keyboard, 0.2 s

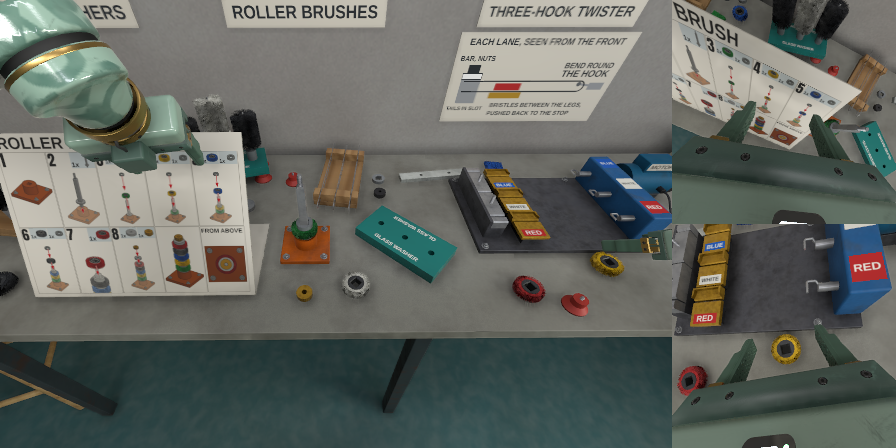R 565 443 381, -12 76 63, 98 1 18, 82. L -245 251 372, -13 82 56, 97 -1 24, 76. Base. Head 0 46. Camera 517, 0 72 70, 100 0 0

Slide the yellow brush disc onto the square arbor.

R> a3 f16 s3 x10
